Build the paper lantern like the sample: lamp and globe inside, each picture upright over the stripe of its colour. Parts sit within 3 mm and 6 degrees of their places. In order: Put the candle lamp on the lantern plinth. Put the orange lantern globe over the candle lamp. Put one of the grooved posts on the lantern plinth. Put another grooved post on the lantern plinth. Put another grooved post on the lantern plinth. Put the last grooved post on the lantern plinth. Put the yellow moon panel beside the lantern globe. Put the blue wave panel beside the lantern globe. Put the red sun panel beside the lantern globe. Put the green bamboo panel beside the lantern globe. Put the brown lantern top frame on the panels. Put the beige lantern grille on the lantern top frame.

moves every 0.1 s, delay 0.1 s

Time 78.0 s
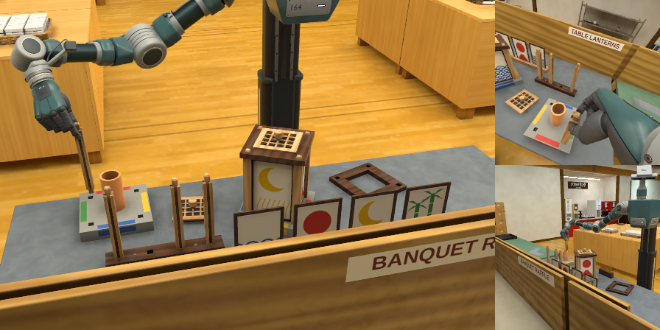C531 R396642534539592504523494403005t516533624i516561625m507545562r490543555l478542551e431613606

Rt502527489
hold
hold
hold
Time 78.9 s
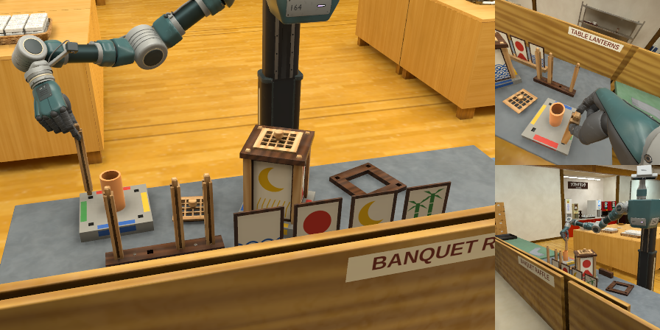C531 R397643533537593502523493403004t516533624i516561625m507545562r490543555l478542551e432614607

R501505501
R501507501
R502508502
R502508502
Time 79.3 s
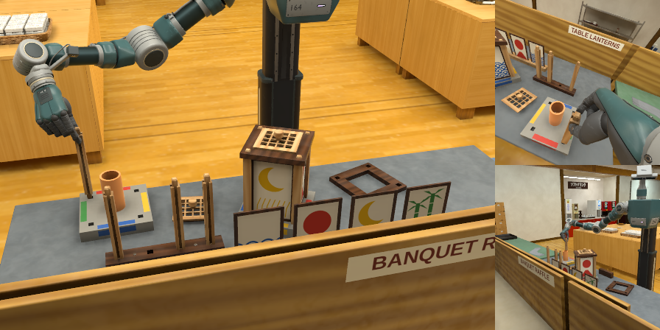C531 R397646533537593502523493403004t516533624i516561625m507545562r490543555l478542551e432614607

R501507501
R501506501
R501505501
R502503502
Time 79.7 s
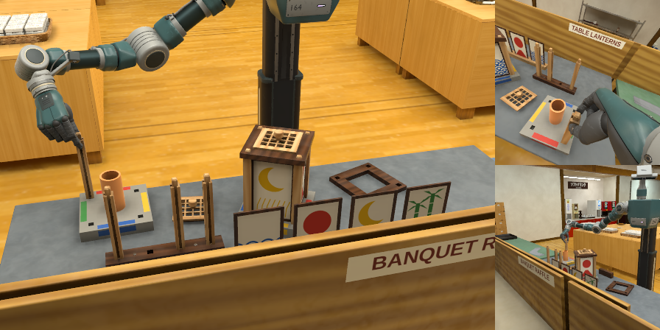C531 R397649533537593502523493403004t516533624i516561625m507545562r490543555l478542551e433615607

hold
hold
hold
R501500501
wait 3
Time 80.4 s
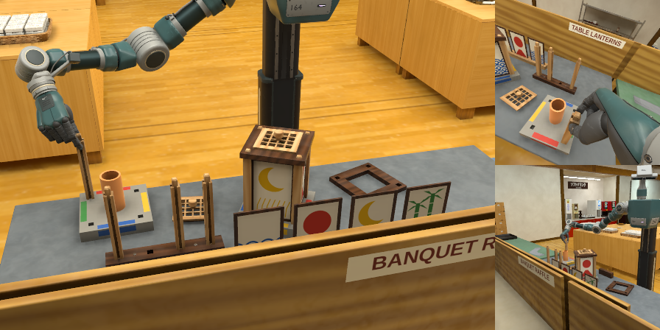C531 R397649533537593502523493403004t516533624i516561625m507545562r490543555l478542551e433615606

Rt501514495i502486495
Rt501500500i500499500
Rt500499500i500501500
Rt500499500i500501500
Rt500499500i500502500
Rt500498500i500502500
